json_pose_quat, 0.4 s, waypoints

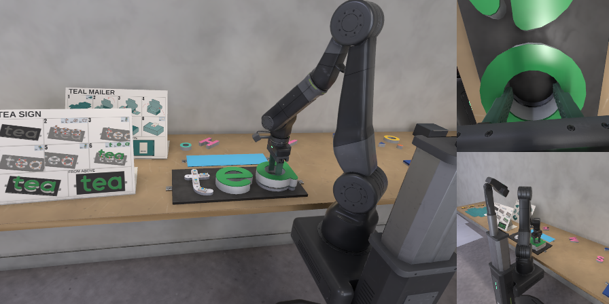R 348 143 56, 0 0 -100, 100 0 0, 59. Base. Camera -529 520 586, 88 -19 -44, -18 -98 6
{"arm": {"position": [0.348, 0.143, 0.056], "rotation": [0.001, 0.706, 0.708, 0.000], "gripper": 0.059}, "base": [0.000, 0.000, 0.000]}

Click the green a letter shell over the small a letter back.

{"arm": {"position": [0.348, 0.143, 0.039], "gripper": 0.085}}
